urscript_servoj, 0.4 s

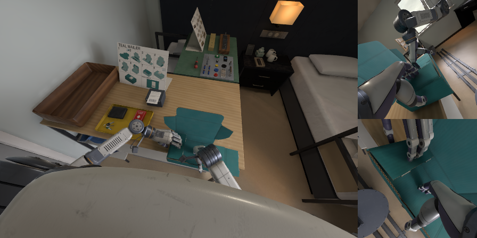R joints -8 12 -40 119 -4 -90 22, 298 -57 916, -31 -14 -94, 90 29 -33, 96, tips 15 -9 123, 21 106 124, 4 106 125, -13 107 122, -28 104 102. L joints -3 37 -26 108 89 -60 -76, 339 94 959, 2 -40 -92, -2 92 -40, 64, tips 15 -8 124, 21 -87 125, 4 -86 125, -13 -87 122, -28 -89 109. Torso joints 904. Base. Head 11 57. Camera 114 13 1602, 53 11 -84, 20 -98 0
servoj([-0.1402, 0.2137, -0.6959, 2.0801, -0.0732, -1.5686, 0.3883]) # right
rq_move(0) # right
set_thumb([0.015, -0.009, 0.123]) # right
set_index([0.021, 0.106, 0.124]) # right
set_middle([0.004, 0.106, 0.125]) # right
set_ring([-0.013, 0.107, 0.122]) # right
set_little([-0.028, 0.104, 0.102]) # right
servoj([-0.0531, 0.6544, -0.4523, 1.8838, 1.5605, -1.0501, -1.3227]) # left
rq_move(86) # left
set_thumb([0.015, -0.008, 0.124]) # left
set_index([0.021, -0.087, 0.125]) # left
set_middle([0.004, -0.086, 0.125]) # left
set_ring([-0.013, -0.087, 0.122]) # left
set_little([-0.028, -0.089, 0.109]) # left
set_torso([0.904])
set_base([0.000, 0.000, 0.0000])
set_head([0.1988, 1.0010])

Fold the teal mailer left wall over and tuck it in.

servoj([-0.1230, 0.2035, -0.6839, 2.0251, -0.0222, -1.5898, 0.3670]) # right
set_thumb([0.015, -0.007, 0.124]) # right
set_index([0.021, 0.105, 0.124]) # right
set_middle([0.008, 0.121, 0.123]) # right
set_ring([-0.012, 0.107, 0.122]) # right
set_little([-0.028, 0.104, 0.103]) # right
servoj([0.0066, 0.6278, -0.5298, 1.8549, 1.4088, -1.0535, -1.2326]) # left
rq_move(216) # left
set_thumb([0.018, -0.049, 0.115]) # left
set_index([0.021, -0.063, 0.122]) # left
set_middle([0.004, -0.073, 0.123]) # left
set_ring([-0.013, -0.078, 0.122]) # left
set_little([-0.028, -0.081, 0.109]) # left
set_torso([0.903])
set_base([0.000, 0.000, 0.0002])
